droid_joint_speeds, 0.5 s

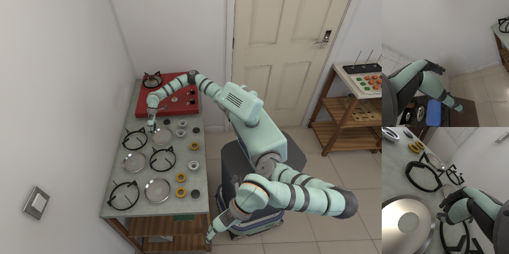R joints 73 90 -66 90 -64 59 110, 557 -354 86, 4 7 -100, 55 83 9, 11, tips 13 28 104, 20 52 106, 5 52 105. L joints 62 134 -19 106 144 -94 59, 400 427 385, 0 0 -100, -97 -26 0, 81, tips 13 10 103, 18 -89 104, 3 -90 105. Torso joints 156. Base. Camera 489 643 1118, -12 -67 -73, -96 27 -9

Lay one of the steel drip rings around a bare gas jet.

[0.28, -0.61, -0.16, -0.38, -0.43, -0.27, 0.75, 0.83, 0.000, 0.000, 0.000, 0.000, 0.000, 0.000, 0.000, 0.000, 0.000, 0.00, 0.00, 0.00, 0.00, 0.00, 0.00, 0.00, 0.00, 0.000, 0.000, 0.000, 0.000, 0.000, 0.000, 0.000, 0.000, 0.000, 0.000, 0.000, 0.000, 0.000]
